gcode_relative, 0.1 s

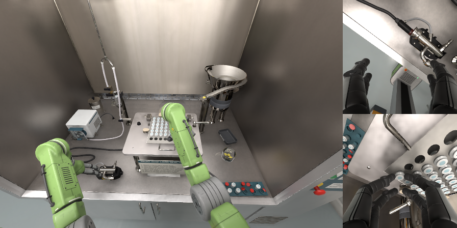R 601 -80 249, 30 -30 -91, 70 71 0, 17, tips 18 -16 146, 18 17 146, -18 12 145, -18 -12 145. L 406 434 143, 0 0 -100, 57 -82 0, 126, tips 18 74 147, 18 -74 147, -18 -74 147, -18 74 147. Base. Head 0 41. Camera 117 2 826, 75 0 -66, 0 -100 0

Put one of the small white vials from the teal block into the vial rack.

T1 G91 G1 X-1.9 Y-2.0 Z3.9 A0.0 B0.0 C0.0 S23.6
T1 M100 (index) 0.0 1.3 -0.1
T1 M100 (middle) 0.0 1.6 0.0
T1 M100 (ring) 0.0 -1.6 0.0
